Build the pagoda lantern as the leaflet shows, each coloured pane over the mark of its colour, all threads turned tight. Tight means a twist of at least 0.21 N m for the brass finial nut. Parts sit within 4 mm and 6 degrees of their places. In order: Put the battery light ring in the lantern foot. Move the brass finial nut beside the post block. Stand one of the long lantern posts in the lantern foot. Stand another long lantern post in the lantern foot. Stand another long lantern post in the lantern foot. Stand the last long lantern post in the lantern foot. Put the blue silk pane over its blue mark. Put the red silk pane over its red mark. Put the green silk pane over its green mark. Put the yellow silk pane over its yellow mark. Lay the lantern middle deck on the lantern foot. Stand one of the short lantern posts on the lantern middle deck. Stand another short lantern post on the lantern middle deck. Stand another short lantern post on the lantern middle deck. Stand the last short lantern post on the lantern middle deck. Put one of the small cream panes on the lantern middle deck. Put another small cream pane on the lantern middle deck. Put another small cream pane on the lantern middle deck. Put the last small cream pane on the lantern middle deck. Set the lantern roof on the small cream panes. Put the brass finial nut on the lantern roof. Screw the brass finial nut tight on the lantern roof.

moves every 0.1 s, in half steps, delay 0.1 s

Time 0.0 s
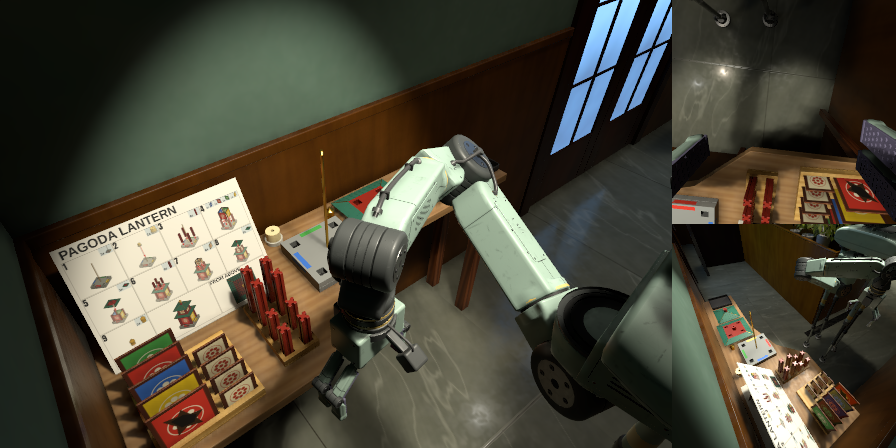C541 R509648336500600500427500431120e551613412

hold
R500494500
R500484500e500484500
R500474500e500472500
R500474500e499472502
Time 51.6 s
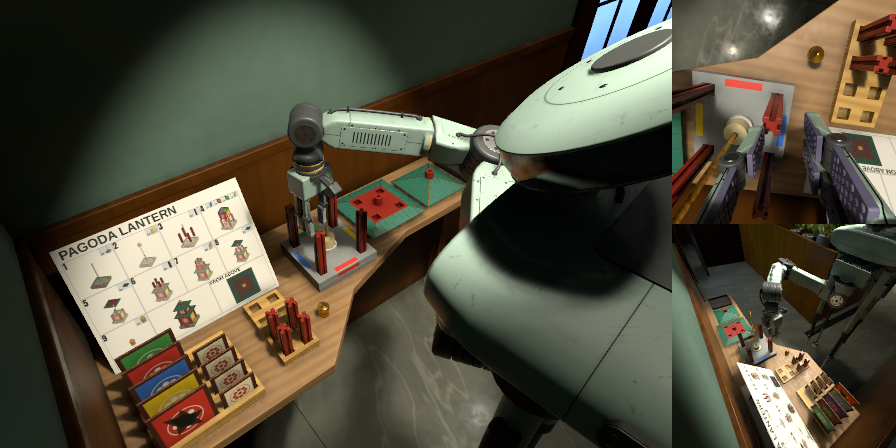C541 R484668445499600501431500428035e573624438

R455506424498462499500
R449512421500462500500e447500510
R449512421500464500500e444496508
R449512421500464500500e438500507
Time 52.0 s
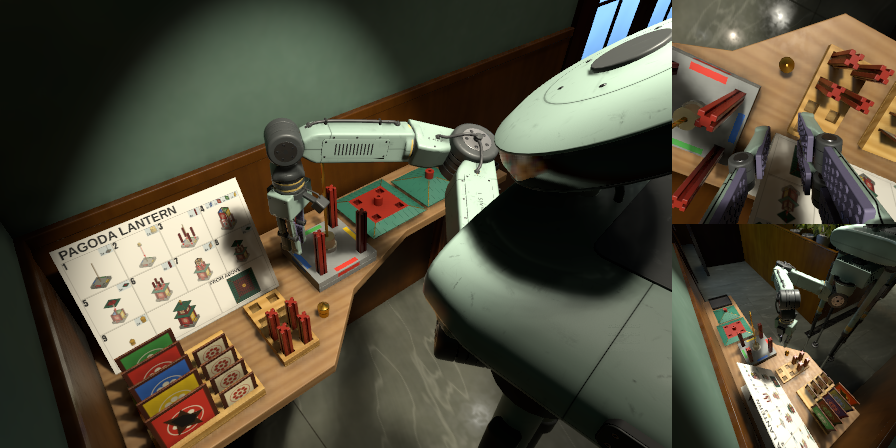C541 R474669428500600501454500411024e564624440

R448514420500464500500e431504506
R447514422498464499500e430506505
R447514422497464501500e423508500
R445514425499464502500e423506496
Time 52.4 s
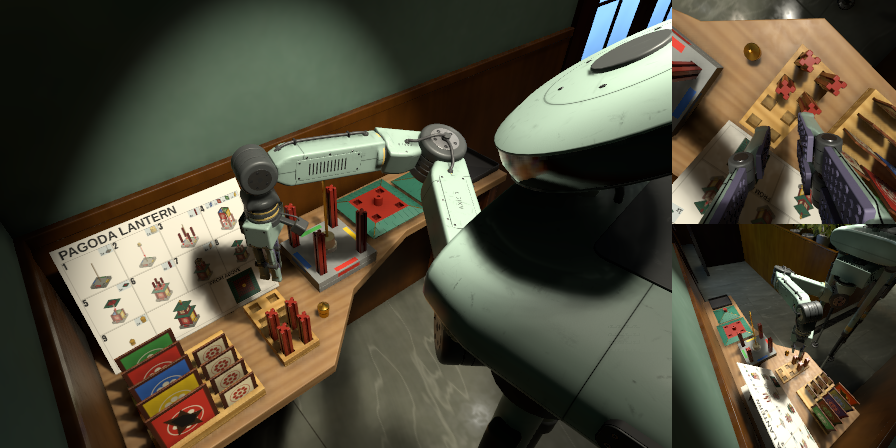C541 R463672411500600500480500402024e548624441

R444514427499462502500e419504491
R444512429500464500500e421502488
R441514427500464500500
R440514434500464500500
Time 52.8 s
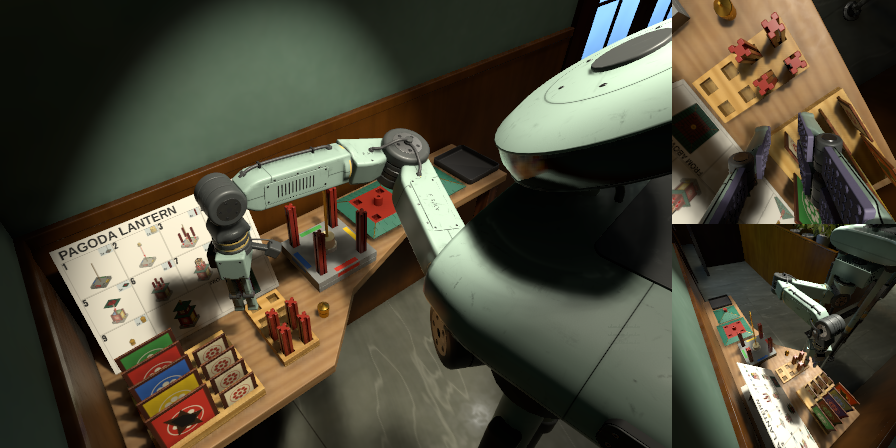C541 R450675395500600500507500400024e530625439

R437512434499464502500
R435512438499464502500e421506469
R434512439499464502500e422504463
R429512443499464502500e422508458
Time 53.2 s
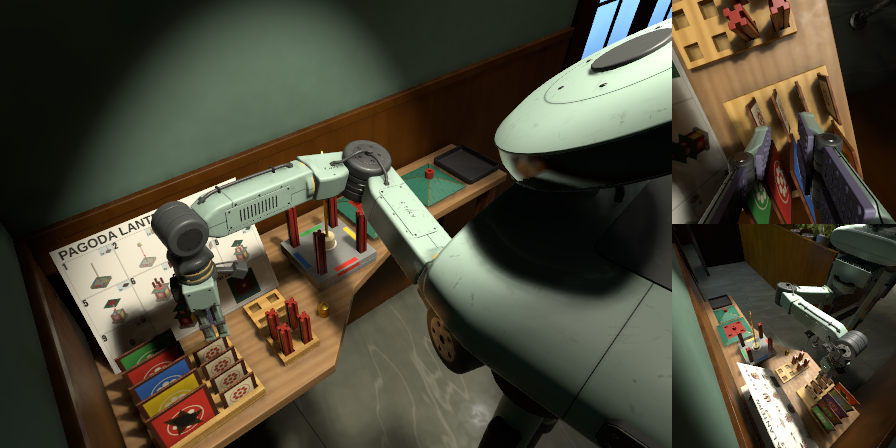C541 R436678380500600500535500406024e512627433

R429512451499464502500e426510456
R432512457499468502500
R441510467499474502500
R458506480500482500500
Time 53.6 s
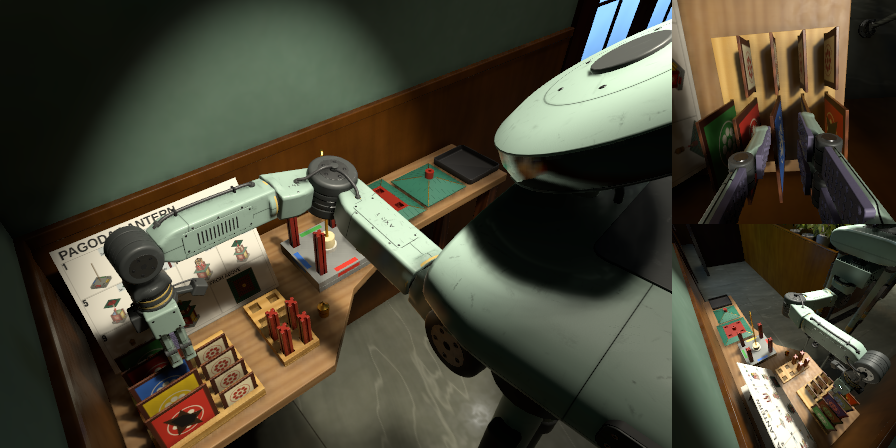C541 R422680370501600500557499418024e496629423

R477502491502490501500
R492500498501496503500
R497500501
hold
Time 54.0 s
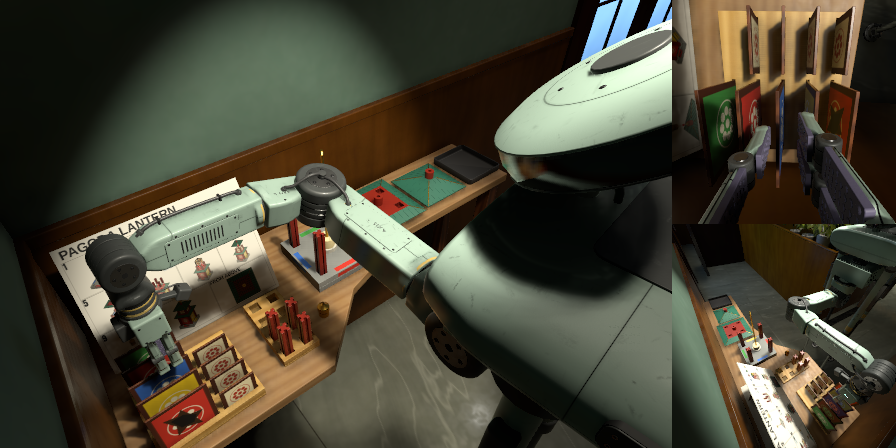C541 R417681368500600500563500422024e490630419

hold
R499514502
R496530502
R497544501e503520507
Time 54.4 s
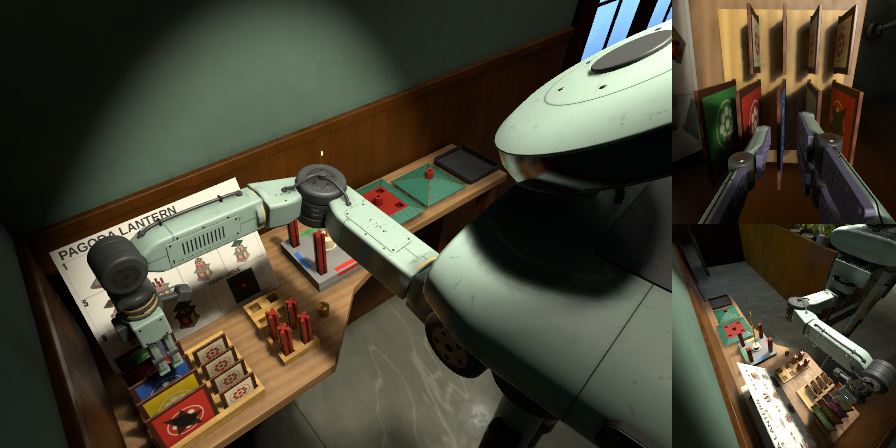C541 R417683368500600500563500422024e490631420

R498546499e503518507
R500534500e501512503
R500520500499500502476
R500510500
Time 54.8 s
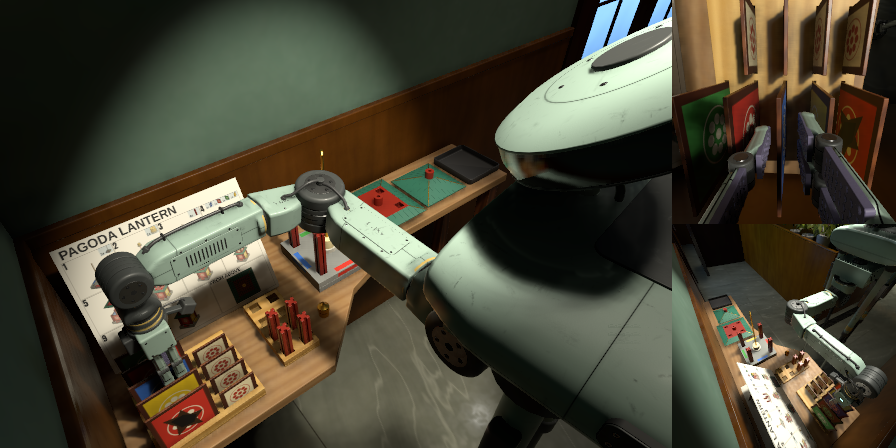C541 R417691368500600500563500422024e490634420

R500504500
R500502500
hold
hold
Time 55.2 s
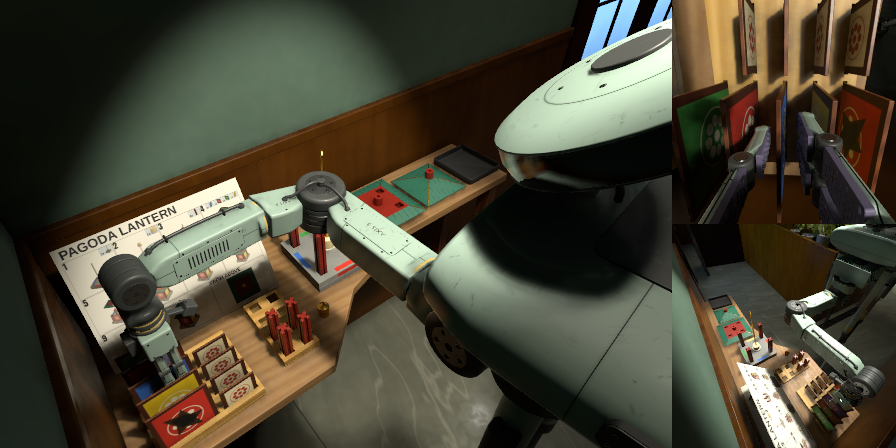C541 R417692368499600500563500422024e491635421

hold
hold
hold
hold
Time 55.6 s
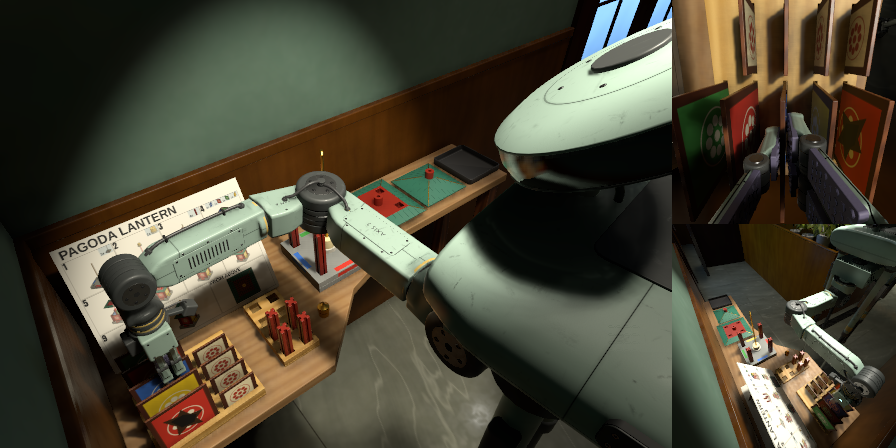C541 R417692368499600499563500422004e491635421

hold
R500486500
R500470500500502500500
R502444501500510500500
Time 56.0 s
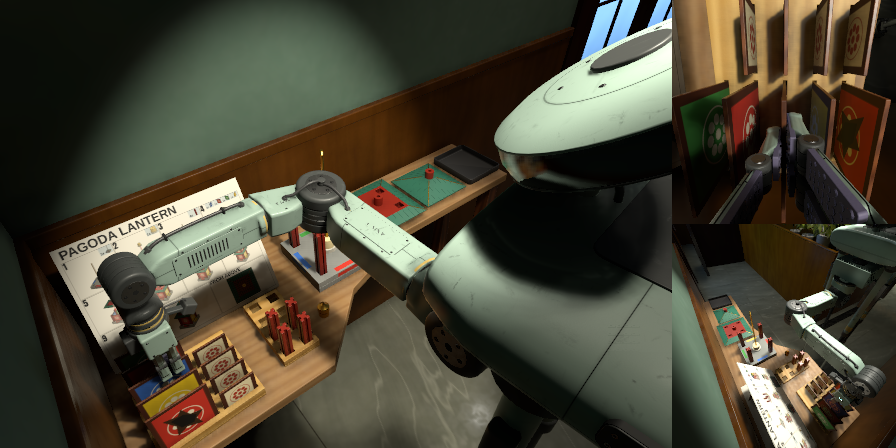C541 R417690368499600499562500422003e491635421

R505422503501518498500e504454493
R515412509501526498500
R530414516500534500500
R554432530500536500500
